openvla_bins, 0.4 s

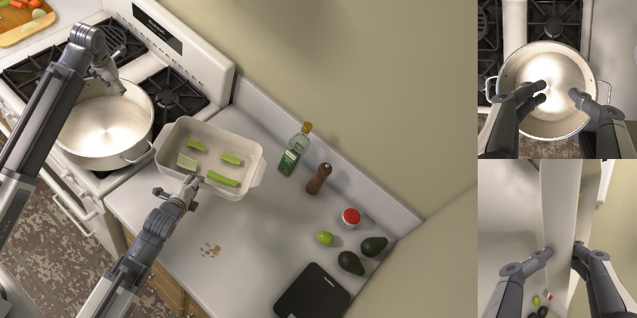R -126 75 1176, 26 -35 90, 25 -88 -41, 9, tips 0 -15 146, 12 11 147, -12 11 148. L -385 -227 1235, -1 33 94, 71 67 -23, 34, tips 0 26 146, 12 -25 147, -12 -25 147. Camera 1272, 14 -52 -84

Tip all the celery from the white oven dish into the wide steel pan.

104 105 138 137 97 81 0 128 128 128 128 128 128 128 128 128 128 128 128 128 128 128 69 128 128 128 128 128 128 128 128 128
